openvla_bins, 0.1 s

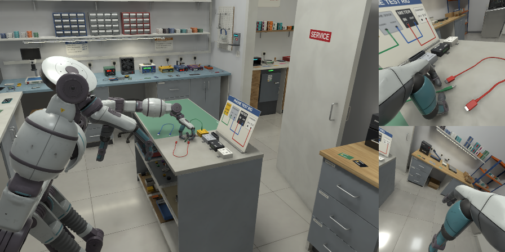R -201 89 902, 0 93 38, 99 -5 11, 119, tips 21 -14 152, 30 130 154, 6 130 155. L -20 107 2189, -10 99 6, -96 -11 25, 11, tips 24 -36 133, 26 -81 135, 9 -54 93. Base. Camera 1825, 0 -93 -38

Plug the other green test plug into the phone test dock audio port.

128 128 128 128 128 128 255 128 128 128 128 128 128 128 128 128 128 130 129 128 128 128 24 128 128 128 128 128 128 128 128 128 128 128 128
